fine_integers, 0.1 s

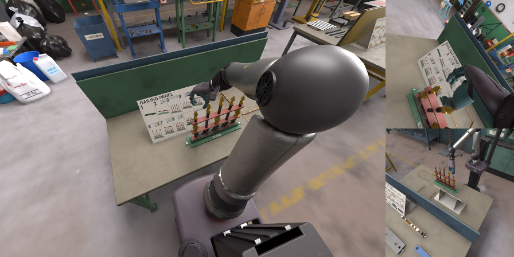R 463 -51 350, 5 0 -100, 75 66 4, 38, tips 15 20 125, 23 74 126, 6 73 125, -10 41 66, -22 39 60. Base. Head -18 55. Camera 10 131 843, 54 -18 -82, -31 -95 0
46340,-5143,35048,12775,28243,374,3847,1488,2016,12459,2333,7381,12579,600,7343,12506,-999,4051,6604,-2161,3934,5959,0,0,0,-3157,9597

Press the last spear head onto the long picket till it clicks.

47064,-3787,33233,14124,27987,6,3854,1489,2019,12462,2331,7383,12577,598,7359,12511,-1000,4055,6619,-2141,3934,5960,17,11,0,-3163,9596
